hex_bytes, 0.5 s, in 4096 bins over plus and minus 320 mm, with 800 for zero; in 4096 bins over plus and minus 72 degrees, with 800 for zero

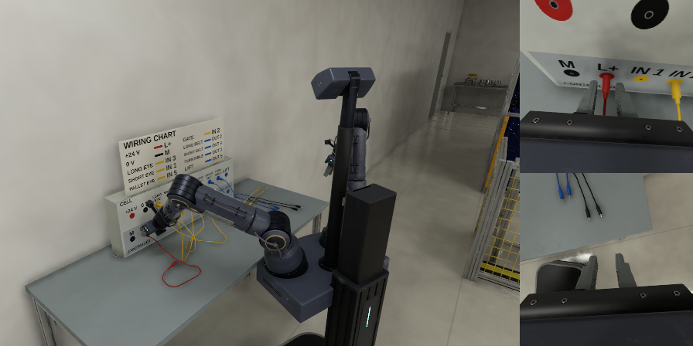R 373 636 1631, -27 93 26, 69 0 72, 26. L -481 797 1280, -60 67 43, 58 0 81, 26. Base. Camera 890, 1 37 93, 100 -2 0

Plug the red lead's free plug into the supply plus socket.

7FE8017FF800800800C316587E357A70A7EF8DDC2C7FE7FF801
